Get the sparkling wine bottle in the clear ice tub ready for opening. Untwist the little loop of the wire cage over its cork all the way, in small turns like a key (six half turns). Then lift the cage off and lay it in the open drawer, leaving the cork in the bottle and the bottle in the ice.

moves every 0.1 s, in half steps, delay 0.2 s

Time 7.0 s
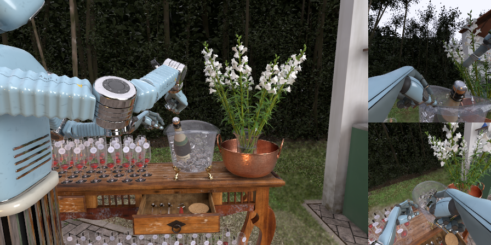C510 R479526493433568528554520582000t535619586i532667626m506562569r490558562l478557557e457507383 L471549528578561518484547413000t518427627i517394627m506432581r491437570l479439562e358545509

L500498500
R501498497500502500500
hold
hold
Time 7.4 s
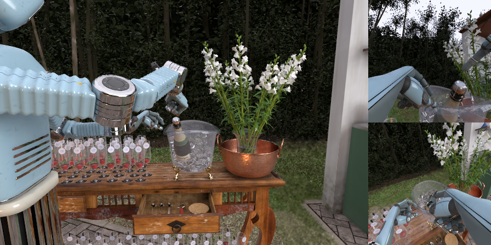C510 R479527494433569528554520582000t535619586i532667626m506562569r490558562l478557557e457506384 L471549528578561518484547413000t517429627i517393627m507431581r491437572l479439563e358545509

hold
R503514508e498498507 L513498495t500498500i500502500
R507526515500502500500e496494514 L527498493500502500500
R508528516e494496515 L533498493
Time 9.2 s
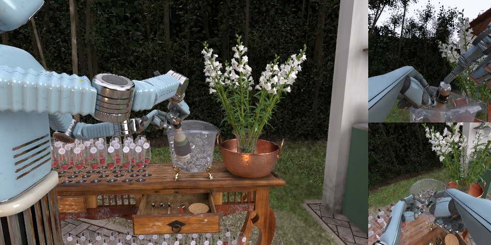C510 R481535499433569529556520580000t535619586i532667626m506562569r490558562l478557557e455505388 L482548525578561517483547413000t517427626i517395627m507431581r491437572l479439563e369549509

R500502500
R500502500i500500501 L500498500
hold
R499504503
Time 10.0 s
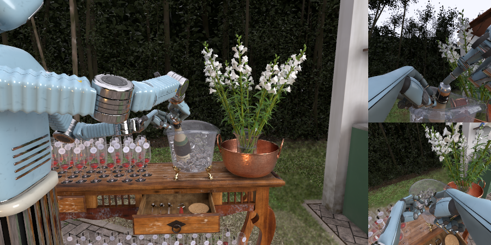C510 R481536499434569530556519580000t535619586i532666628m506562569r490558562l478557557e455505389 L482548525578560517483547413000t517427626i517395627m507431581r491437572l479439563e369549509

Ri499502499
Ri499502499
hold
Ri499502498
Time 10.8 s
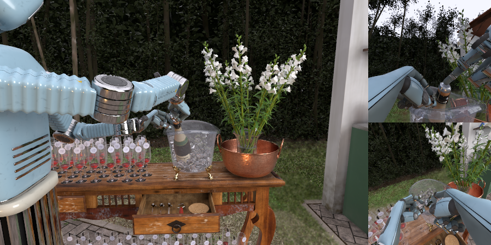C510 R481536499434569530556519581000t535619586i532666627m506562569r490558562l478557557e455506389 L482548525578560517483547413000t517427626i517395627m507431581r491437572l479439563e369549509

Lt500499499i501505500
Li501505500
Li500505500
Ri499503498 Lt499498500i500505500
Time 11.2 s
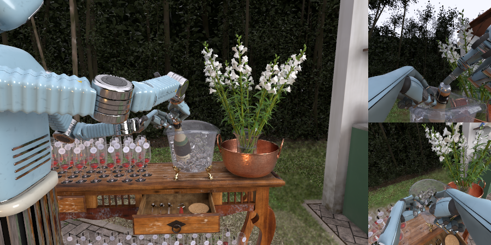C510 R481536499434569530556519581000t535619586i532666627m506562569r490558562l478557557e455506389 L482548525578560517483547413000t517425627i518401627m507428582r491437572l479439563e369549509

Lt499494499
Lt499494499i500500499
Ri499503499 Lt499498499i500499500m499502500
Lt499500499i501500500
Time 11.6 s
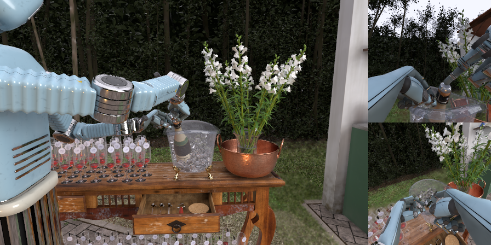C510 R481536499434569530556519581000t535619586i532666627m506562569r490558562l478557557e455506389 L482548525578560517483547413000t517426627i518404628m507429582r491437572l479439563e369549509

Li501500500
Ri499504498 Lt499499500
Lt499494499
hold
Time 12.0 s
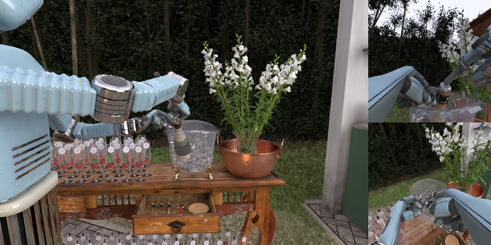C510 R481536499434569530556519581000t535619586i532666628m506562569r490558562l478557557e455506389 L482548525578560517483547413000t517425627i519403628m506430582r491437572l479439563e369549509

Lt499497499
R499502503 Lt499501499
Ri500504497 Lt499499500
L499500504488502502500t499501500
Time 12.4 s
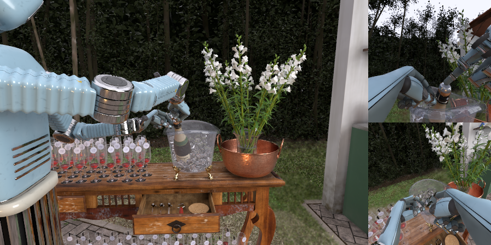C510 R481536499434569530556519581000t535619586i531667628m506562569r490558562l478557557e455506389 L482548525578560517483547413000t517423627i519403628m506429582r491437572l479439563e369549509

R499504503 L500500506476502504500t499496500
L500500506460502507500t499499499e507484515
L503498508450502509500t499500499
R499502503 L503500509444502510500t499492497
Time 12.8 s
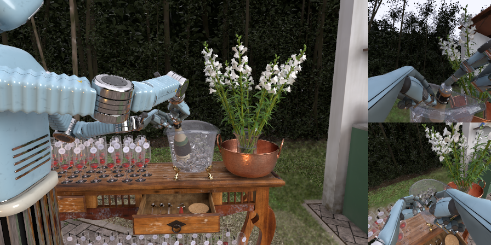C510 R481536499434569530556519580000t535619586i531667627m506562569r490558562l478557557e455506389 L482548526577563511481539410000t517425627i519403627m506430582r491437572l479439563e369548510

Ri501503498 L501500508445502512500t499493499i500502500m500501499r500500499l501500499e515476520
L501502508445504512500m500501496r500500497l501500497e513474521
L501502508444504510500t500487495i502515495r500500496e516480516
L501504508444502510500t501478490i505526489r500500496l501500496e519484513
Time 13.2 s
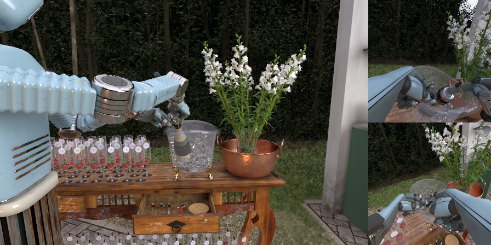C510 R481536499434569530556519580000t535619586i531667627m506562569r490558562l478557557e455506389 L482548526573567484479499402000t517422626i519403627m506430582r491437572l479439563e372544513

R499502503 L503504508445502512500t502472485i506532483m501501496r500500496l501500497
Ri500503498 L500504506445504512500i505530485m501501496r500500496l501500497
L499504504446504510500i507531485r499500496l501500497
R499502503 L499504504456502509500r499500496l500500497
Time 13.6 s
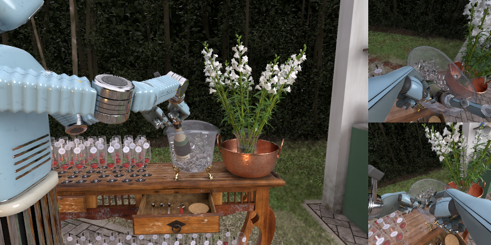C510 R481536499434569530556520580000t535619586i532667627m506562569r490558562l478557557e455506389 L482548526567559455479458412000t518418625i518406626m506430580r491438567l480439559e376540516

L501502502468502507500r499500496l500500497
Ri500503498 L500500500484502503500r500500496l500500497
hold
Lt501474486r500499498l500499497
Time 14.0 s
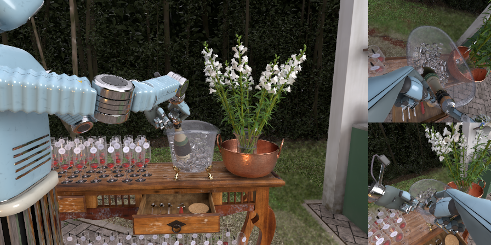C510 R481536499434569530556519580000t535619586i532666627m506562569r490558562l478557557e455506389 L482549527563545436481430432000t518417625i518406626m506430580r491438563l479439555e381539517

Ri500504498
Lt501480490i505524489m500501497
Lt500493497i501509497m500501499l501501501
Lt500501500i500499500m500501500r500501501l500501501
Lt500504500i500497500
Lt499508501i500496500m500500499l500500501
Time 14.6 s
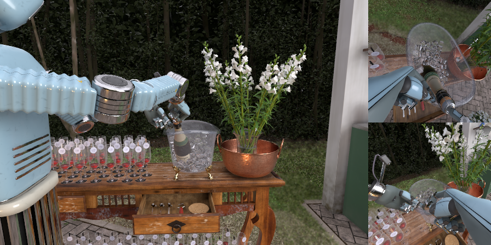C510 R481536499434569530556519580000t535619586i532666627m506562569r490558562l478557557e455506389 L482548527562544435481428433000t518417625i518406627m506429580r491438559l478438552e381539518

Lt498510500i498491500m500500499r500499504l502502504
Li498491500m501500500r500500505l502502505
L498500501508500497500t498503500i498494500r499499509l502502505
L496500499518498496500i499499500m500501501r499498505l501501504
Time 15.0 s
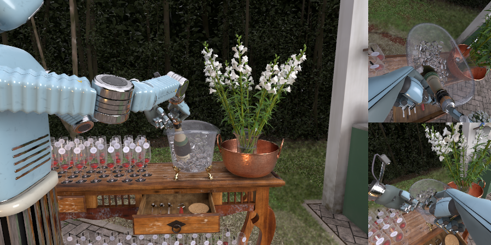C510 R481536499434569530556519580000t535619586i532667627m506562569r490558562l478557557e455506389 L482548526562544435480429433000t518424626i518400627m506430580r491439561l478439554e381539518

L495498498530498494500r499498504l501500502
L495498498542498492500r500499502l501500502
L494498496557496489500r500499503l501499502
L495496491569496487500
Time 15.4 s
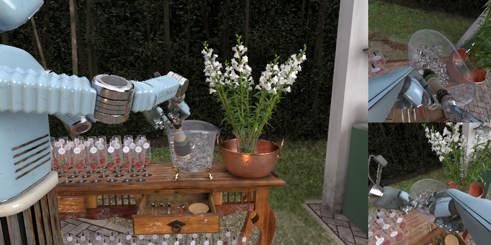C510 R481536499434569530556520580000t535619586i532667627m506562569r490558562l478557557e455506389 L481548526564550442479438424000t516427626i516394627m507431581r491438569l479441560e378539517

L494494489575496485500l501499501e466512488
L495496491577496484500l501499501e471518484
Ri499503498 L497500491575496485500e477528476
L499502490575496485500e481532470
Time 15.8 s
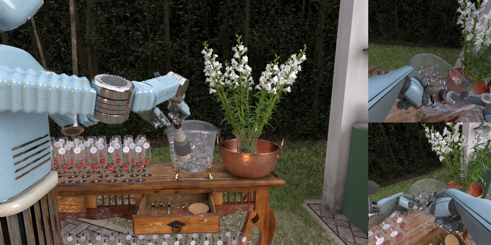C510 R481536499434569530556520580000t535619586i532667627m506562569r490558562l478557557e455506389 L480548526570566473478484404000t516427626i516394627m507431581r491437571l480440562e371542515

R499504503 L499502490577496484500e485532469
R499504503i500503498 L499506490577496484500e490530472
L501510491575496485500e499526477
L502510493576496487500e509520484
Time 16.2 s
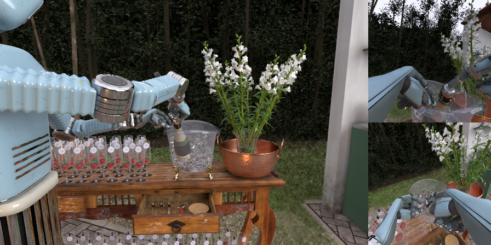C510 R481536499434569530556519580000t535619586i531667627m506562569r490558562l478557557e455506389 L480547526577562514482542411000t516427626i516394627m507431581r491436572l480439563e367548509

L504512494578496486500e521514493
Ri500503499 L504512494575498485500e534508499
L505510496567498486500e539504502
L506508498556498490500
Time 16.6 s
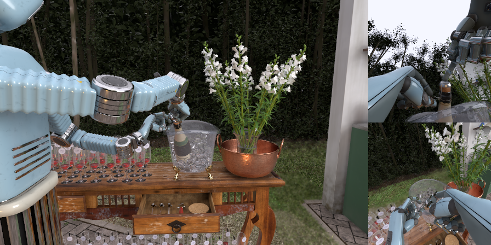C510 R481536499434569530556519580000t535619586i531667627m506562569r490558562l478557557e455506389 L480548525582536546491585449000t516427626i516394627m507431581r491436572l480439563e369552506

Ri501503498 L506506498542498492500
L506504500530498494500
L503502501516500497500
Ri500504497 L501502502504500501500
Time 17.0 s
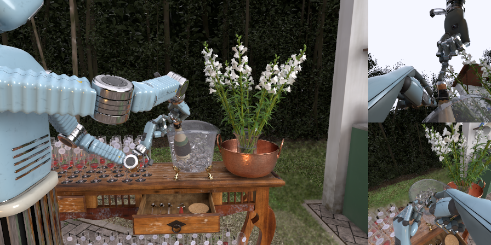C510 R481536499434569530556519580000t535619586i532667628m506562569r490558562l478557557e455506389 L481548524583507556499599489000t516427626i516394627m507431581r491436572l480439563e377553506

Ri500504497
hold
hold
hold
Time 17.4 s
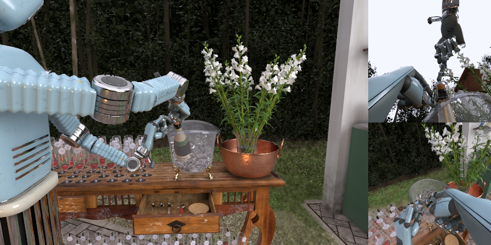C510 R481536499434569530556519580000t535619586i532667627m506562569r490558562l478557557e455506389 L482548524583502556500600497000t516427626i516394627m507431581r491436572l480439563e379553506

L499500503
Ri500503498 L499500504
hold
hold
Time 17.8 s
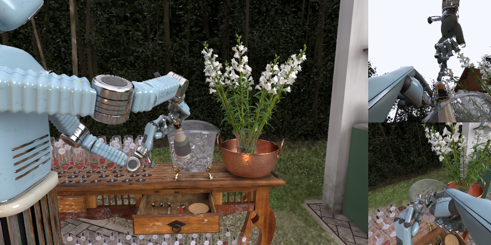C510 R481536499434569530556519580000t535619586i532667627m506562569r490558562l478557557e455506389 L482548524583502556500600496000t516427626i516394627m507431581r491436572l480439563e378553506

hold
L502502499t500494500i501505500
hold
Lt500494500
Li500505500
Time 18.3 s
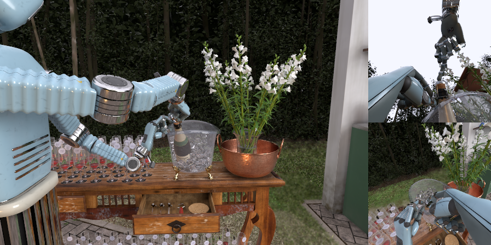C510 R481536499434569530556519580000t535619586i532667627m506562569r490558562l478557557e455506389 L482549525583502556500600496000t516426627i517396627m507431581r491436572l480439563e379553506

Lt499500499
L501500502498500501500t499500499i500505500
L501498502488500502500t499505500i500505500
L501496502474502505500t499504501
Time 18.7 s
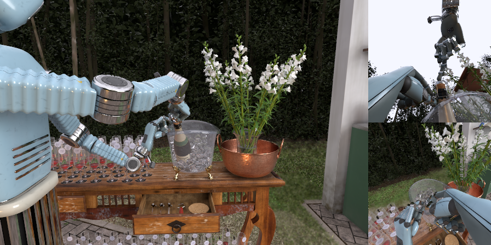C510 R481536499434569530556519580000t535619586i532667627m506562569r490558562l478557557e455506389 L482549525583502556500600496000t517425627i517400627m507430581r491436572l480439563e379553506

Ri501502498 L499494503456502509500i501505500
L499494504444502510500t499495499i501502500m499500499r500500499l500500499
L500494506441502512500t500493498m499500496r500500496l500500497
Ri500501500 L500494506441502512500i501502499m499501496
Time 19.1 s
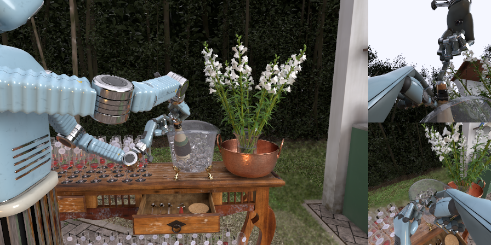C510 R481536499434569530556519580000t535619586i532667626m506562569r490558562l478557557e455506389 L482548525583519553496596472000t517430628i518402628m507431581r491436572l480439563e375553506

R498502505 L500494506441502512500m500501496r500500496l501500496e481496500
L501494508441502512500t500496498i501505498m500501496l501500498
L501496508440504510500t500495499i501505499e497490510
R497504503 L501496508440504510500t499494499i500505499e503486514
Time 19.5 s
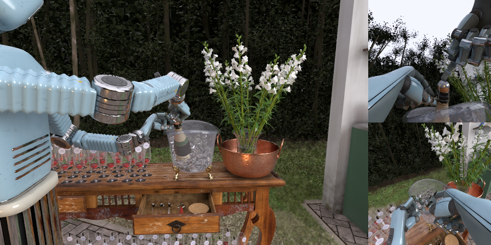C510 R482536499434569530556519580000t535619586i532666627m506562569r490558562l478557557e455506389 L482548525581547536488573433000t517425626i519403627m506431579r491437568l479439559e369553505

L501498510441502512500t500494499i500505499m501501499e508482518
L501500510439502512500t500493498e513478521
Ri500503499 L501500510439504512500i500506498m501502499r499500499e516478522
L501502508441504512500t499493497e518478521
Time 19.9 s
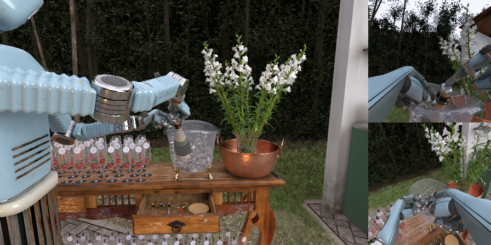C510 R482536499434569530556519580000t535619586i532666627m506562569r490558562l478557557e455506389 L482548526577563508482535408000t517423627i519405627m506430576r491437567l479439558e369550507

L503502508441502514500t499493497i500507498e522478522
Ri500503498 L503504508439502514500r500500499l501500499e524478521
R496502501i500504497 L501504508439504512500t499494498i501508498m501502498
L501504508439504512500i502509498r500500498
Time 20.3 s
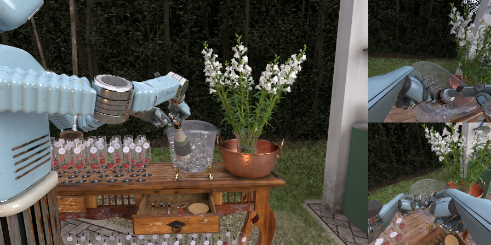C510 R482536499434569530557519580000t535619586i532666628m506562569r490558562l478557557e455506389 L482548526571566477478489403000t518420626i518406626m507430576r490437567l479439558e373545512

R497502503 L500506506439504512500t499493497i502509497
L499506504443504511500t499492497i502509497
L501504504453502510500i501510497l501500499
L501502502467502507500t498492496i501511496
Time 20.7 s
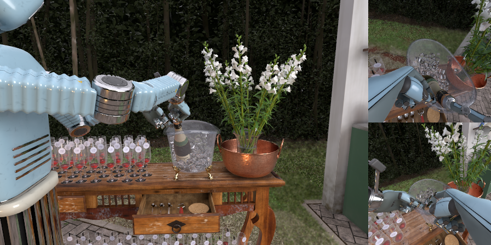C510 R482536499434569530556519580000t535619586i532667627m506562569r490558562l478557557e455506389 L482549527565554446479445419000t518420626i519406627m507429576r491437565l479439557e378542515

Ri501504497 L500500500482502504500t498491496m500502498
L499500498494500500500i502512496r499499499
Lt499491496i503513495
Lt499490496m501502497r500499498
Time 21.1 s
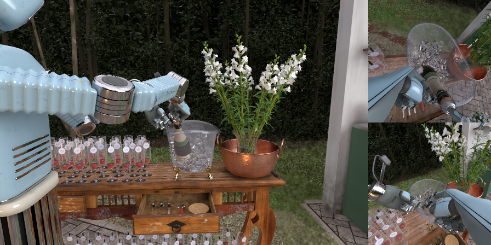C510 R482536499434569530556519580000t535619586i532666627m506562569r490558562l478557557e455506389 L482549527562544435480428433000t518419625i518406626m507430576r491437565l479439556e383541516

Lt499492497i501511496m501501498r500500499
Lt500498499i500504499m500501499l501500500
Lt500501500i499499500m500501500r500500501l500500501
Lt500503499i500497500m500501500l500500501
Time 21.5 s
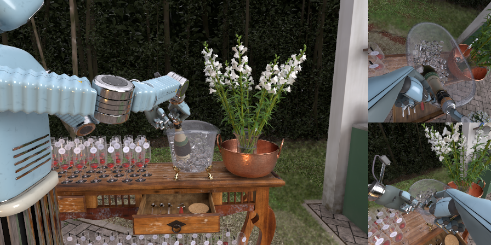C510 R482536499434569530556519580000t535619586i532666627m506562569r490558562l478557557e455506389 L482549527563543435481428434000t518419625i519406626m507429575r491437564l479439556e383541516

Lt499506500i499498500l501500500
Lt499503500l501500500
R497502503 Lt500497501
Lt500494498
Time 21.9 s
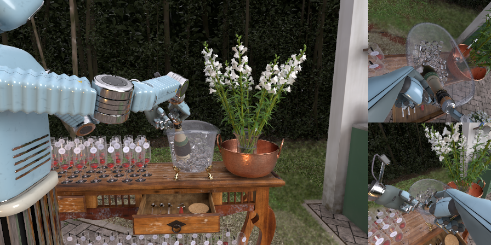C510 R481536499434569530556520580000t535619586i532667627m506562569r490558562l478557557e455506389 L482548527563543435480428433000t518423625i518403627m507430576r491437565l479439557e383541516

Lt500493498
Lt500495497
R497504503
Ri500503499 Lt500497498i500501500
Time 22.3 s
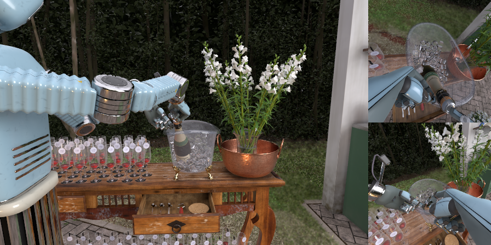C510 R481536499434569530556520580000t535619586i532667627m506562569r490558562l478557557e455506389 L482549526563543435480428433000t518419624i518403627m507429575r491437565l479439557e383541516

hold
Lt499497498i499502499
Lt499497498
hold
Lt499496499i500502500
Ri500504498 Lm499500501
hold
Ri500504497 Li501503499
Ri500502498
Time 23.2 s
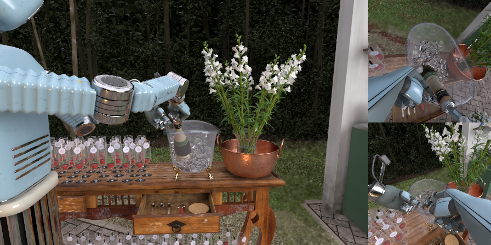C510 R481536499434569530556519580000t535619586i532667627m506562569r490558562l478557557e455506389 L482549526563543435480428433000t518418624i517402627m507429575r491437565l479439557e383541516

Ri500503497 Lt499497498i501503499m499501500
hold
hold
Lt500497499
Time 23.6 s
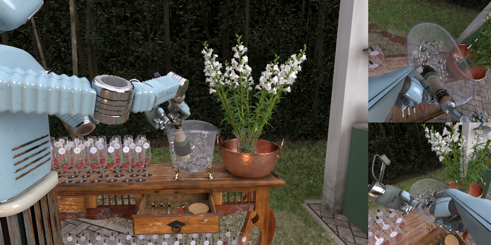C510 R481536499434569530556519580000t535619586i532667627m506562569r490558562l478557557e455506389 L482549526563543435480428433000t517418623i519403626m506429575r491437565l479439557e383541516

Li500503500
Lm499500500
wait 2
Li500504499m499500501
Lm498500501
Ri500503499
Li501504499m498500500
hold
Li501504499
Ri500503497 Lm499500500
Ri500504497 Lm499500500
Ri500503498 Lt501497499
Lm499500500
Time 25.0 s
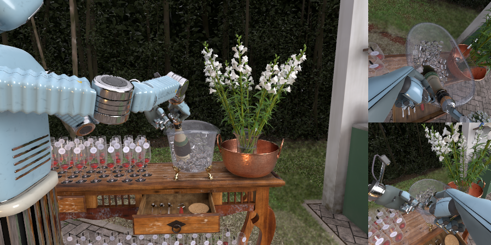C510 R481536499434569530556519580000t535619586i532667627m506562569r490558562l478557557e455506389 L482549526563543435480428433000t517418624i520403627m503430575r491437565l479439557e383541516

Li500504498
Li499504498m498500500
hold
Ri500502498
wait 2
Li500504499m498500501
Lt500497498i501504499
